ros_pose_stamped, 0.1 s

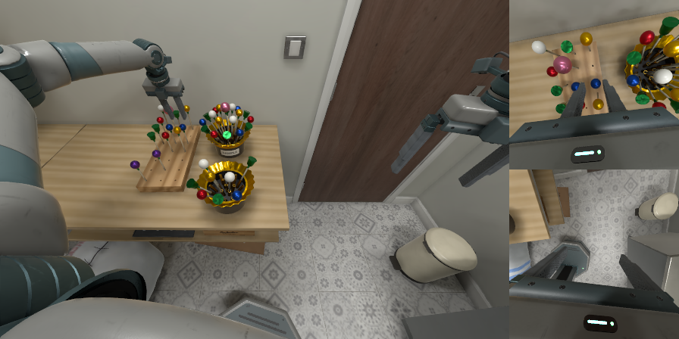R 504 -280 326, 0 0 -100, 0 -100 0, 128. L 720 538 197, 20 5 -98, 26 -97 0, 42. Base. Camera 132 23 644, 64 19 -75, 28 -96 0
right_pose: {position: {x: 0.5040, y: -0.2800, z: 0.3261}, orientation: {x: -1.000, y: 0.000, z: -0.001, w: 0.001}}
right_gripper: {position: 0.1280}
left_pose: {position: {x: 0.7198, y: 0.5381, z: 0.1969}, orientation: {x: -0.986, y: -0.129, z: -0.104, w: 0.013}}
left_gripper: {position: 0.0423}
base: {forward: 0.0000, left: 0.0000, turn_left: 0.000}

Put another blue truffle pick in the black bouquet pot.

right_pose: {position: {x: 0.5038, y: -0.2800, z: 0.3262}, orientation: {x: -1.000, y: 0.000, z: -0.002, w: 0.002}}
left_pose: {position: {x: 0.7200, y: 0.5353, z: 0.1976}, orientation: {x: -0.986, y: -0.129, z: -0.104, w: 0.013}}
base: {forward: 0.0001, left: -0.0001, turn_left: 0.000}
